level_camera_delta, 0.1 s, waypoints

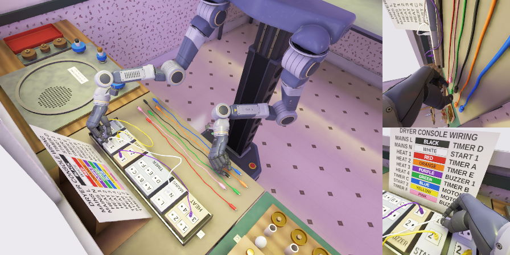R -285 838 597, 39 85 -36, -66 -1 -75, 0, tips 15 38 124, 16 55 126, 6 44 64, -9 41 57, -22 41 51. L 198 887 498, 55 58 -60, 72 4 70, 10, tips 15 -29 124, 15 -65 125, 6 -44 74, -10 -40 66, -21 -39 59. Base. Camera 920, 5 78 63, 100 -7 0

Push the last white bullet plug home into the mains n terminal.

R502511502501500500501t501513495i502487495m500500498r500500500l500500500 L499499500501500500501t500502500i500500500m500500500r500500499l500500499 B500500500
